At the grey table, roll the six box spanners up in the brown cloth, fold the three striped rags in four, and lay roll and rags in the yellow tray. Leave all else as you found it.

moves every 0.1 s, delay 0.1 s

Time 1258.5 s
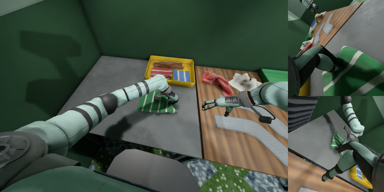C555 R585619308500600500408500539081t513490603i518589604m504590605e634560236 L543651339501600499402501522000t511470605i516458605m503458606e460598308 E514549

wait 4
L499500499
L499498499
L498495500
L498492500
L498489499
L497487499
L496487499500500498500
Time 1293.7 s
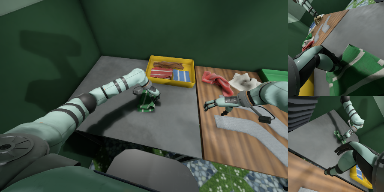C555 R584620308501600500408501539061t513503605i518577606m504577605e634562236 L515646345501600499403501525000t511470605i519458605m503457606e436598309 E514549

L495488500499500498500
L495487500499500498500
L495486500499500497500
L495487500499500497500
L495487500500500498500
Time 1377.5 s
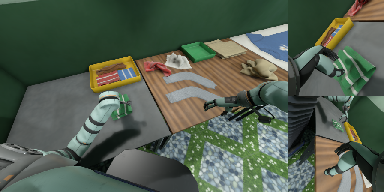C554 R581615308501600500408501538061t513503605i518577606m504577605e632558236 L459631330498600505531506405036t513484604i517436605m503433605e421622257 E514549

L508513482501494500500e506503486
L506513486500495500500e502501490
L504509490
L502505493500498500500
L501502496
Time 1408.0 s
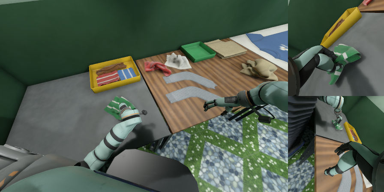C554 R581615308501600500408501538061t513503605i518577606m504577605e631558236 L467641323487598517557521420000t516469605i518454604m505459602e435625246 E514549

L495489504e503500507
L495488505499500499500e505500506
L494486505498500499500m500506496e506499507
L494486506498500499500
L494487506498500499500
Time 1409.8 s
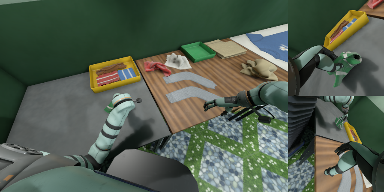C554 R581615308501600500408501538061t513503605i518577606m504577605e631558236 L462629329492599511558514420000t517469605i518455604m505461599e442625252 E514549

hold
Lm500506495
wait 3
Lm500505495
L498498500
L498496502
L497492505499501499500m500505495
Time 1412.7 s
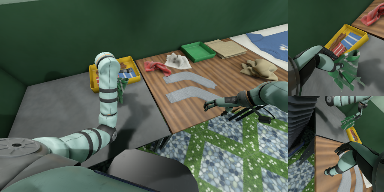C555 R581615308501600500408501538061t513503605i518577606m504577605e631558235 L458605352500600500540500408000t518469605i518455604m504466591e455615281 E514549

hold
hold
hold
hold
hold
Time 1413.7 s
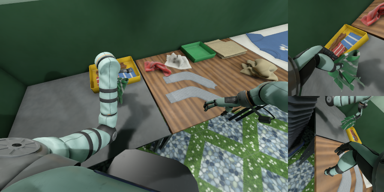C555 R581615308501600500408501538061t513503605i518577606m504577605e631558235 L458605352500600500540500408000t518469605i518455604m504466591e455615281 E514549

hold
hold
Lm500496504
Lm500493506
Lm500493506
Li499508497m500494505
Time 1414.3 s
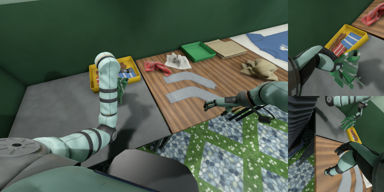C555 R581615308501600500408501538061t513503605i518577606m504577605e631558235 L458605352500600500540500408000t518469605i518455604m504463594e455615281 E514549

hold
Lm500497503
Li500507497m500497503
hold
Lm499498503
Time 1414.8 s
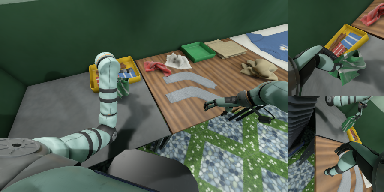C555 R581615308501600500408501538061t513503605i518577606m504577605e631558235 L458605352500600500540500408000t517468605i517455604m504456599e455615281 E514549

hold
Lm500498502
Lm500498503
Lm500498502
Lm500498502
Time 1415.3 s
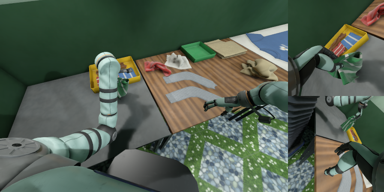C555 R581615308501600500408501538061t513503605i518577606m504577605e631558235 L458605352500600500540500408002t517468604i518455604m504453603e455615281 E514549

hold
hold
hold
hold
hold
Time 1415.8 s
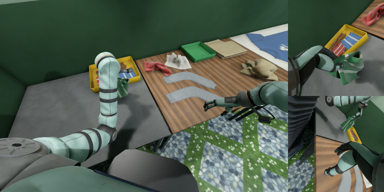C555 R581615308501600500408501538061t513503605i518577606m504577605e631558235 L458605352500600500540500408003t518468604i518455604m504451605e455615281 E514549

hold
hold
hold
hold
hold
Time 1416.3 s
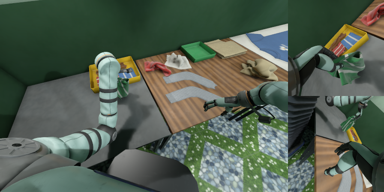C555 R581615308501600500408501538061t513503605i518577606m504577605e631558235 L458605352500600500540500408003t518468604i518455604m504451605e455615281 E514549

hold
hold
hold
hold
hold
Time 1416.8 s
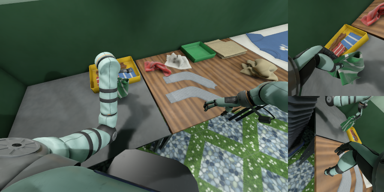C555 R581615308501600500408501538061t513503605i518577606m504577605e631558235 L458605352500600500540500408003t518468604i518455604m504451605e455615281 E514549

hold
hold
hold
hold
hold
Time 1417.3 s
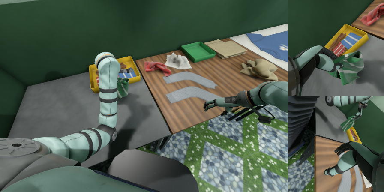C555 R581615308501600500408501538061t513503605i518577606m504577605e631558235 L458605352500600500540500408003t518468604i518455604m504451605e455615281 E514549

hold
hold
hold
hold
hold
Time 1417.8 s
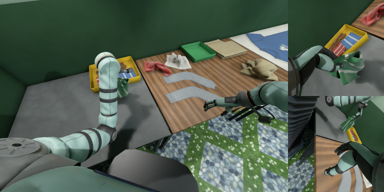C555 R581615308501600500408501538061t513503605i518577606m504577605e631558235 L458605352500600500540500408003t518468604i518455604m504451605e455615281 E514549

hold
hold
hold
hold
hold
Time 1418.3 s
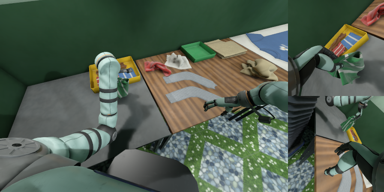C555 R581615308501600500408501538061t513503605i518577606m504577605e631558235 L458605352500600500540500408003t518468604i518455604m504451605e455615281 E514549

hold
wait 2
L498499499 B500500499
L496499498500499500500 B500500497
L494499497 B500500495
L492498497500499500500 B500500493
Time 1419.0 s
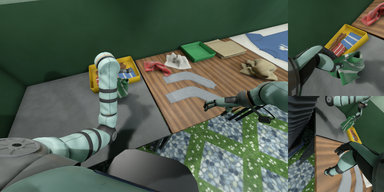C555 R582615307501600500408501538061t513503605i518577606m504577605e632558234 L457605351500600500541500409003t518468604i518455604m504451605e455615281 E514549

L490498497500498500500 B500500491
L488499496500497500500 B500500488
L486499495500497500500 B500500486
L485499494500497500500e493502498 B500500485
L484499493500497500500e493502498 B500500483
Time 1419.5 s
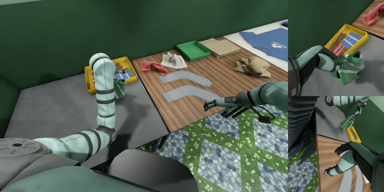C555 R577616307501600500408501539061t513503605i518577606m504577605e627559235 L448606350500600500544500410003t518468604i518455604m504451605e449617281 E514549

L482499493500496500500e495502498 B500500481
L481498492500496500500e496502498 B500500480
L481498491500496500500e495502497 B500500479
L480499491500495500500 B500500478
L479499491500495500500 B500500478
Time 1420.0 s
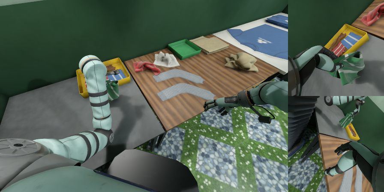C554 R583613307501600500408501540061t513503605i518577606m504577605e632556233 L445603348500600500549500413003t518468604i518455604m504451605e452615280 E514549

L479499490500496500500 B500500478
L479499489500495500500 B500500477
L479499489499495500500 B500500477
L480498489500496501500 B500500477
L481499489500496501500 B500500478
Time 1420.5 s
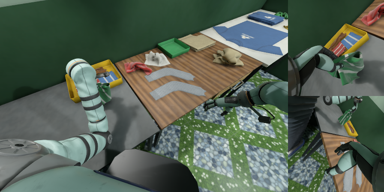C555 R579620307501600500408501539061t513503605i518577606m504577605e628563234 L429610341500600500558500418003t518468604i518455604m504451605e446623277 E514549

L481499489500495500500 B500500479
L482499489500495500500 B500500480
L484499489500496500500 B500500480
L485499490500497500500e494502497 B500500482
L486499490500497500500e493501498 B500500484
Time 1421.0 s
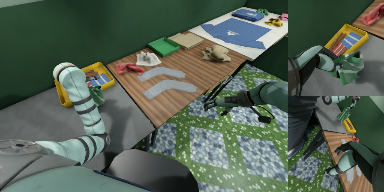C554 R584618311501600500408501539061t513503605i518577606m504577605e633561238 L425608340500600500564500423003t518468604i518455604m504451605e450622280 E514549

L488498491500497500500e496501498 B500500485
L489498492500497500500 B500500487
L491499493 B500500489
L493499494499498501500 B500500491
L494499496 B500500493
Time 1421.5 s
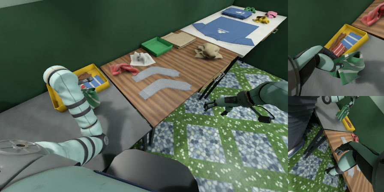C555 R583614306501600500408501539061t513503605i518577606m504577605e632558233 L417604330500600500568500426003t518468604i518455604m504451605e446620273 E514549

L496499497500499500500 B500500496
hold
hold
hold
hold
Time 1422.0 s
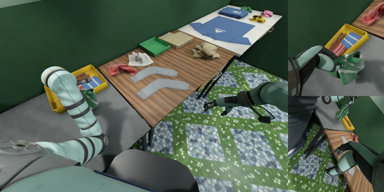C555 R582614306501600500408501539061t513503605i518577606m504577605e632558234 L415604329499600500569500428003t518468604i518455604m504451605e446620272 E514549

L500498502500501500500
L502498507500503500500
L505497512500505500500
L506497517500507500500
L507496521501508499500
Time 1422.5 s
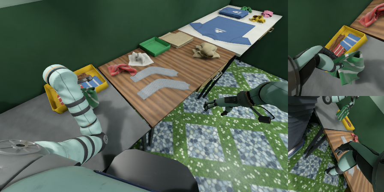C555 R582614306501600500408501539061t513503605i518577606m504577605e632558234 L416604332499600499566500425003t518468604i518455604m504451605e445619274 E514549

L508496523501509499500
L509496524500509500500e488494512
L508496523501509500500
L505497522501508499500
L502498521501507499500
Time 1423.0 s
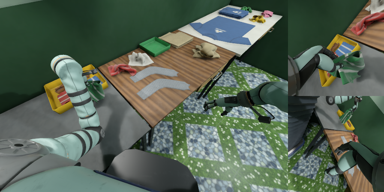C555 R582614306501600500408501539061t513503605i518577606m504577605e632558234 L421603345500600500553500415003t518468604i518455604m504451605e440616281 E514549

L498500519501505500500
L492502517501503500500
L489503516500503500500
L488504515
L488504515501501500500
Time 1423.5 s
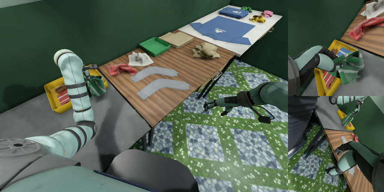C555 R582614306501600500408501539061t513503605i518577606m504577605e632558233 L419604356500600499545499411003t518468604i518455604m504451605e432612285 E514549

L488504515501502500500
L488504514
L489504514501501499500e483493502
L489505513e484494502
L489506511
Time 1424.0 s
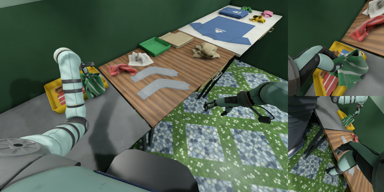C555 R582614306501600500408501539061t513503605i518577606m504577605e632558233 L413607365500600500542499409003t518468604i518455604m504451605e423609287 E514549

L490507511
L490507511
L490507510
L490507510
L490506511501499500500
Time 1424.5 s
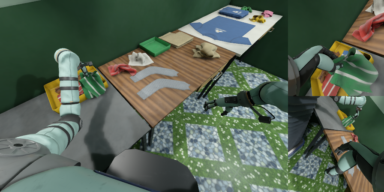C555 R582614306501600500408501539061t513503605i518577606m504577605e632558233 L407612372500600500542499409003t518468604i518455604m504451605e418606288 E514549

L490507510
L491506509
L493505508500500501500
L495503506
L496501503
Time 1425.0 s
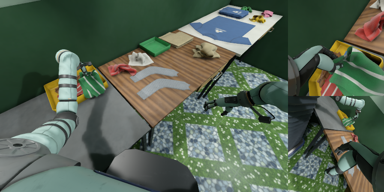C555 R582614306501600500408501539061t513503605i518577606m504577605e632558233 L402616379500600500543500410003t518468604i518455604m504451605e415603290 E514549

L498500501
hold
L500498499
hold
hold
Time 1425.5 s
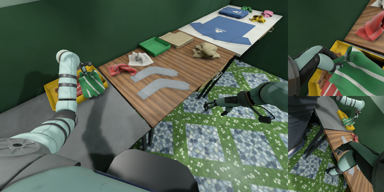C555 R582614306501600500408501539061t513503605i518577606m504577605e632558233 L401617379500600500543500410003t518468604i518455604m504451605e414602291 E514549

hold
L501498499
hold
hold
hold
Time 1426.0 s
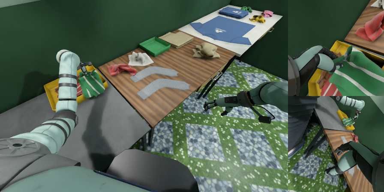C555 R582614306501600500408501539061t513503605i518577606m504577605e632558233 L401617379500600500543500410003t518468604i518455604m504451605e414602291 E514549

L499500500500499500500
L498501502
L496503504
L495506506500499500500
L494507508
L493508509501499500500
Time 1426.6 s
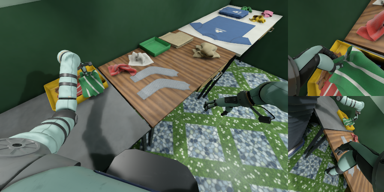C555 R582614306501600500408501539061t513503605i518577606m504577605e632558233 L400619382500600500545500411003t518468604i518455604m504451605e414601292 E514549

L492508509501498500500
L493508509
L493508509500498500500
L493508509
L494507508501499500500
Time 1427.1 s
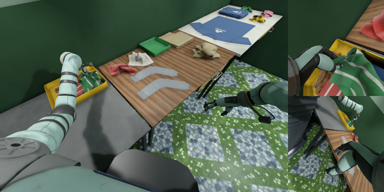C555 R582614306501600500408501539061t513503605i518577606m504577605e632558233 L396625388500600500548500412003t518468604i518455604m504451605e413597296 E514549

L494507508501499500500
L494507508500499500500
L494507507500499500500
L494506506
L494506506501499500500
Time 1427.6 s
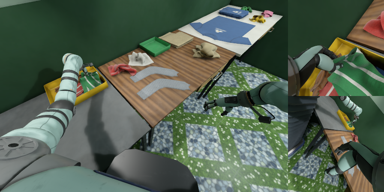C555 R582614306501600500408501539061t513503605i518577606m504577605e632558233 L393630393500600500549500413003t518468604i518455604m504451605e414593299 E514549

L495506507500498500500
L495506506
L495506505501499500500
L495506505
L496505504500499501500
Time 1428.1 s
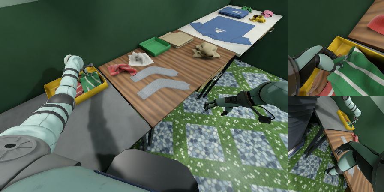C555 R582614306501600500408501539061t513503605i518577606m504577605e632558233 L389634396501600500551500414003t518468604i518455604m504451605e414588303 E514549

L497505504
L497505503500499500500
L497503502
L498501501
L499500500
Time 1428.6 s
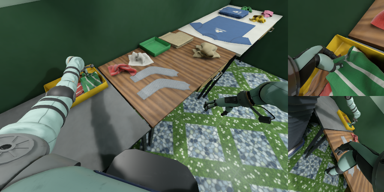C555 R582614306501600500408501539061t513503605i518577606m504577605e632558233 L387638399500600500552500415003t518468604i518455604m504451605e417581308 E514549

L499499499
hold
hold
hold
hold
L501498497
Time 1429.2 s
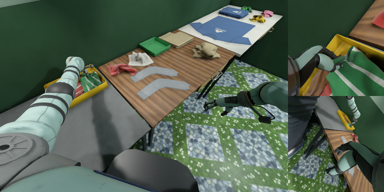C555 R582614306501600500408501539061t513503605i518577606m504577605e632558233 L387639400500600500553500415003t518468604i518455604m504451605e417579310 E514549

hold
hold
hold
L501499498
L501499497
L502500496
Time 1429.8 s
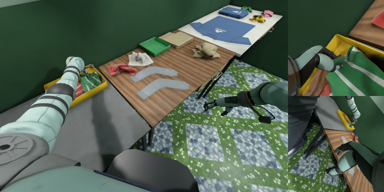C555 R582614306501600500408501539061t513503605i518577606m504577605e632558233 L387639400500600500553500415003t518468604i518455604m504451605e417581309 E514549

L502501496
L502501496
L502501496
L502500497
L501500497
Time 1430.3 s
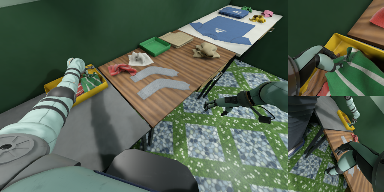C555 R582614306501600500408501539061t513503605i518577606m504577605e632558233 L388640399500600500553500415002t518468604i518455604m504451605e417583308 E514549

hold
hold
hold
Lt494506500i499493501m500497500
Lt493513500i499485501m500491500
Lt493520499i499479500m500488500
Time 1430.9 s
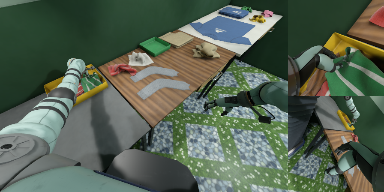C555 R582614306501600500408501539061t513503605i518577606m504577605e632558233 L388641398500600500553500415011t513472604i518449605m504448605e417584307 E514549

Lt498513500i500487500
Lt501505500i500496500
hold
hold
Lt501499500i500501500
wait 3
L501497498
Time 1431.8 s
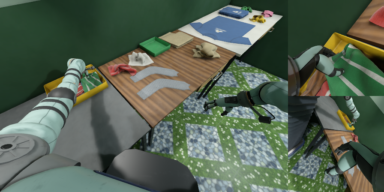C555 R582614306501600500408501539061t513503605i518577606m504577605e632558233 L388641398500600500553500415032t513483604i517438605m504439605e417584307 E514549

L501496498
L500496498
L500496498
L500496498
L500496498
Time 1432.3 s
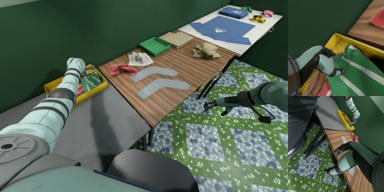C555 R582614306501600500408501539061t513503605i518577606m504577605e632558233 L388640398500600500552500415032t513483604i517438605m504439605e416584307 E514549

hold
hold
hold
L500497499501500500500
L499496500502500501500
L498495501503500502500
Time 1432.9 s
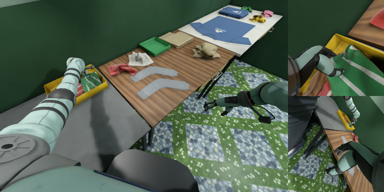C555 R582614306501600500408501539061t513503605i518577606m504577605e632558233 L388639398500600501553501415032t513483604i517438605m504439605e416585306 E514549

L498494501504500502500
L498493502505500503500
L498491502505500503500
L498488501504500502500
L498486500503500502500
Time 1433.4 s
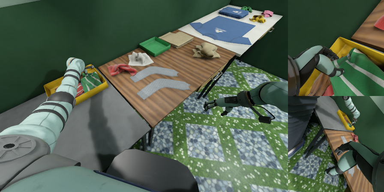C555 R582614306501600500408501539061t513503605i518577606m504577605e632558233 L387636400495600509552510415032t513483604i517438605m504439605e415587304 E514549

L499485499503500502500
L499483497
L500482492501502501500
L501482486501504501500
L501482481500506500500
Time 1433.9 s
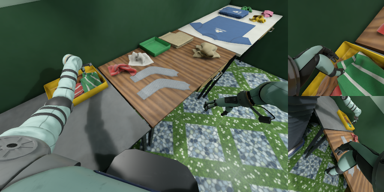C555 R582614306501600500408501539061t513503605i518577606m504577605e632558233 L386628399492599512550514415032t513483604i517438605m504439605e412590301 E514549

L501483476498507499500
L501483473497508499500e485509480
L501482472497509499500
L501482472497509498500
L501483472497509498500
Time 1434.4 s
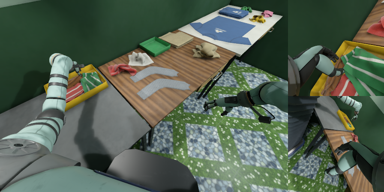C555 R582614306501600500408501539061t513503605i518577606m504577605e632558233 L387618385495599510537511408032t513483604i517438605m504439605e405597289 E514549

L501484471498509499500
L500485470498508499500
L499488468497508498500
L498491465497509499500
L497493464498509499500
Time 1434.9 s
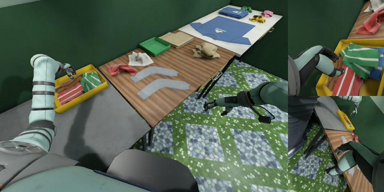C555 R582614306501600500408501539061t513503605i518577606m504577605e632558233 L387611368498600507522507403032t513483604i517438605m504439605e398600278 E514549

L496494463498509499500
L496494462497509500500
L496494463497509499500
L496495463497509499500e491500473
L497495463498508499500
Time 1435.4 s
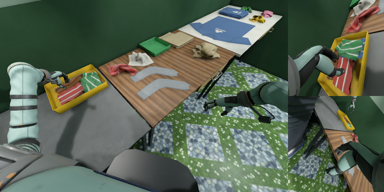C555 R582614306501600500408501539061t513503605i518577606m504577605e632558234 L385608348499600503504503400032t513483604i517438605m504439605e390601262 E514549

L497495466498508499500
L497495470498507499500
L498496478498505499500
L498498486499503500500
L499499493
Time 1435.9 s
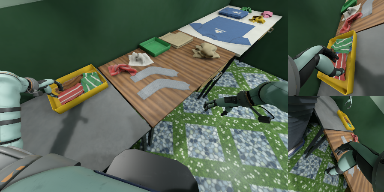C555 R582614306501600500408501539061t513503605i518577606m504577605e632558234 L384607333500600500492500400032t513483604i517438605m504439605e386600248 E514549

hold
hold
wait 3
L499499500
hold
hold
